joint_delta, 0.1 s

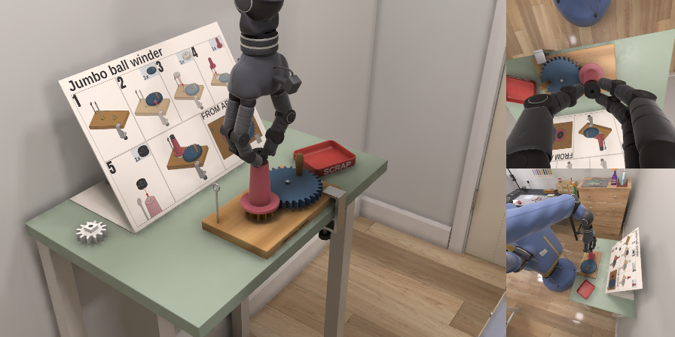R joints 144 16 -110 110 -68 48 99, 590 50 157, 0 1 -100, 9 100 1, 20, tips 0 -22 176, 15 21 178, -15 19 178. Torso joints 318. Base. Camera -44 681 651, 62 -60 -51, -70 -71 -1

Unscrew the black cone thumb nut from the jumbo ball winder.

R515498482504526504289485t500508497i500493498m500494498 B500500500
